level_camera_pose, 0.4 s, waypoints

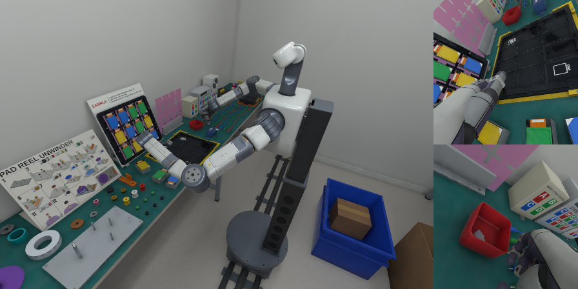R -36 786 1478, 10 99 9, -56 -2 83, 15, tips 17 26 106, 17 68 108, 6 43 74, -10 40 66, -22 39 59. L -281 724 905, 0 100 0, 6 0 -100, 28, tips 55 -104 74, 27 -141 100, 4 -154 102, -18 -145 97, -39 -122 87. Base. Camera 854, 4 55 83, 100 -6 0
R491696619510599509444498583015t500500500i500500500m500500500r500500500l500500500 L430681476500600500506500400028t500500500i500500500m500500500r500500500l500500500 B500500500

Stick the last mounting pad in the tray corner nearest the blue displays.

R501697613507600505486496599015i501501499m501500500 Li500497496r500500501l499498497
